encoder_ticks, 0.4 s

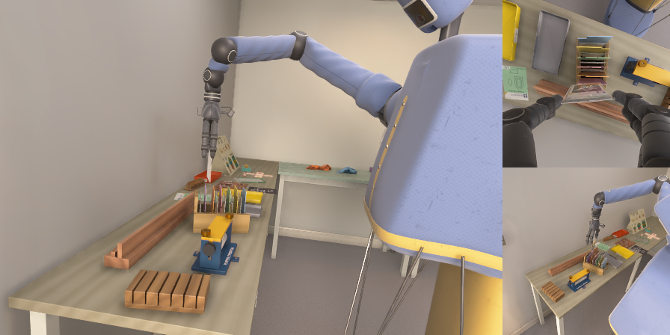R joints 125 31 -120 108 -71 24 50, 737 -149 297, 1 -1 -100, -41 91 -1, 95, tips 0 -52 176, 15 55 178, -15 77 178. Torso joints 706. Camera 299 844 428, 25 -95 -17, -96 -27 9
3470,2395,684,3279,1241,2322,2614,95,0,-52,176,15,55,178,-15,77,178,706

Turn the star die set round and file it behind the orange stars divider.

3462,2392,692,3294,1248,2321,2699,92,0,-50,176,15,53,178,-15,77,178,706
